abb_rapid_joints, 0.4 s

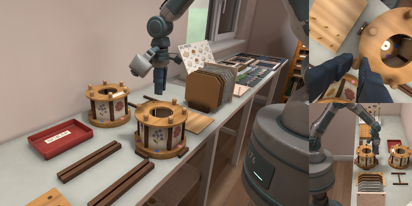R joints 33 29 109 -1 42 -8, 460 -279 185, -1 0 -100, 41 91 -1, 17. Torso joints 225. Base. Camera 530 488 496, -6 -90 -43, -100 6 2
MoveAbsJ [32.8,28.9,109.2,-0.7,41.9,-8.1], vmax, fine, tool0;
g_MoveTo 17.3;
Set_torso [224.8];
Set_base [0.0,0.0,0.0];

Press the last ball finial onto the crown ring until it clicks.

MoveAbsJ [29.4,30.6,107.3,0.0,42.1,-5.2], vmax, fine, tool0;
g_MoveTo 0.0;
Set_base [0.0,0.1,0.0];
